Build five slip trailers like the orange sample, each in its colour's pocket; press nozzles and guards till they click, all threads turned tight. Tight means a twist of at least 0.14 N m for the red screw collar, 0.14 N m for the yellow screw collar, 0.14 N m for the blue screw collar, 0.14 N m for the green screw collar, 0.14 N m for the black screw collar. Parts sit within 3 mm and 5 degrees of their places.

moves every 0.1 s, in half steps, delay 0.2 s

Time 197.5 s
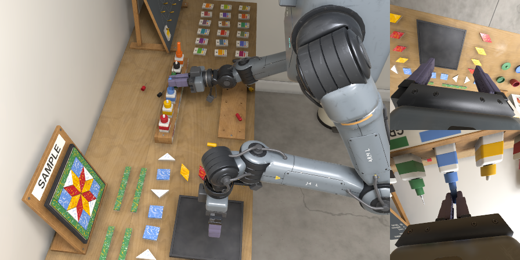C549 R475750533403520511488500401013e602693504 L512733380500600500489500401094e600686371

R508528498500500490500
R508532498
R508534498
hold
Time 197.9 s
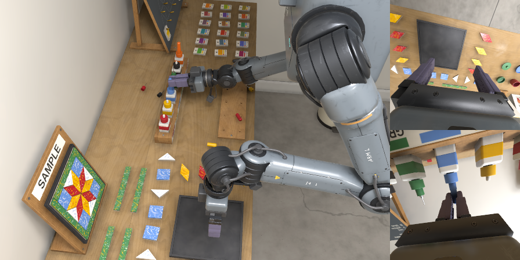C549 R475750533403520511489500401013e602693504 L512733380500600500489500401094e600686371

hold
R506524499498500492500
R504514499499500494500
R502506500499502496500
R500498500500502498500
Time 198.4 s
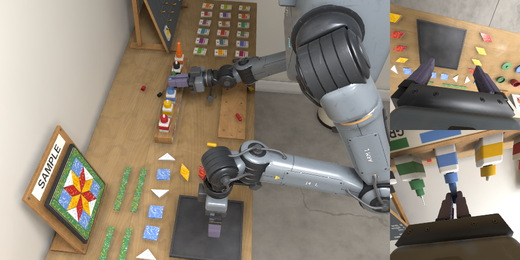C549 R475750533403520511489500401013e602693505 L512734380500600500489500401094e600686371

R500496500
hold
hold
hold
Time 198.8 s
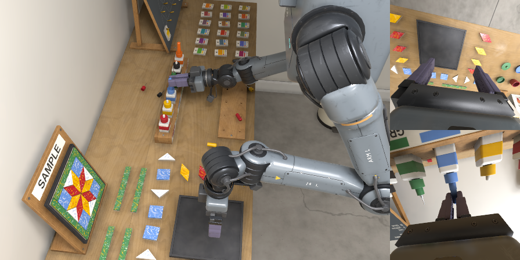C549 R475750533403521512488500401013e603693504 L512733380500600500489500401094e600686371

R500502500500500500532
R500504500
hold
R502498500
R512486499
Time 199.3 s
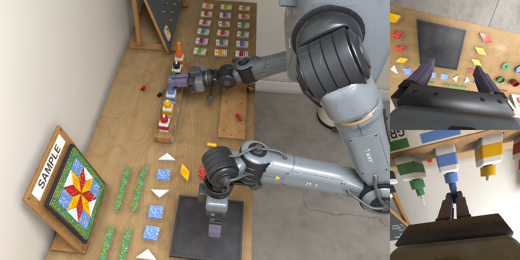C549 R475750533403521512488500401020e602693504 L512733380500600500489500401094e600686371

R524474498499500496500
R530476505496500476500
R528480520495500456500
R525492543494500442500
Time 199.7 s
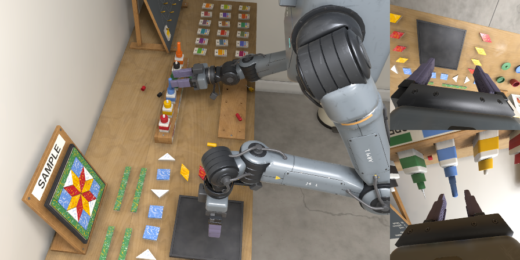C549 R478747533404525511488500401045e606691503 L512733380500600500489500401094e600686371

R526506564490502434500
R530512581487512431500
R534514590485526432500e439524554
R535514594481544432500e402536522
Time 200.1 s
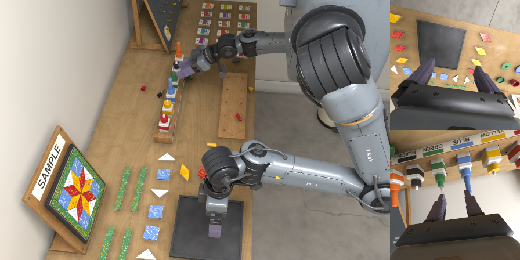C549 R484746544425565510486499401045e610689511 L512733380500600500489500401094e600686371

R538514598478558435500e359542487
R538520596471568441500
R536536582465572449500
R528562563466570461500
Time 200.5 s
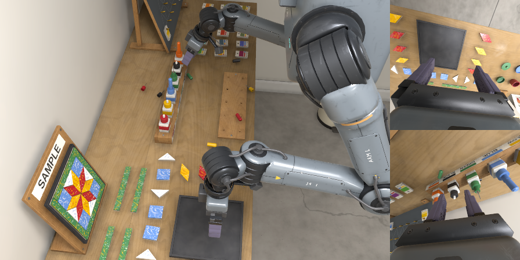C549 R493748566470594516451500413045e590696516 L512733380500600500489500401094e600686371

R520582549473562474500
R513584528485540487500
R502576508495518497500
R500558498
